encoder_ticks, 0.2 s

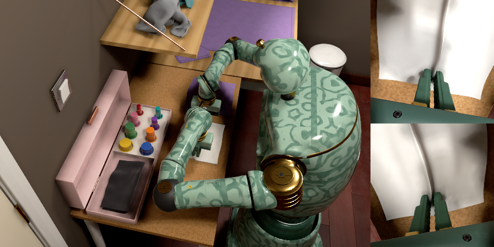R joints 76 47 -72 134 113 -117 33, 387 -155 16, 0 8 -100, 100 -2 0, 9. L joints 91 16 -89 117 111 -110 45, 390 -2 16, 1 -6 -100, -100 2 -1, 7. Torso joints 191. Base. Camera 275 775 1113, 13 -63 -76, -98 -22 2
2916,2582,1223,3574,3333,711,2426,9,3087,2227,1035,3382,3307,797,2560,7,191,0,0,2048

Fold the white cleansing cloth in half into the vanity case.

2912,2582,1223,3571,3328,713,2423,7,3084,2228,1034,3380,3304,798,2558,8,190,0,0,2048
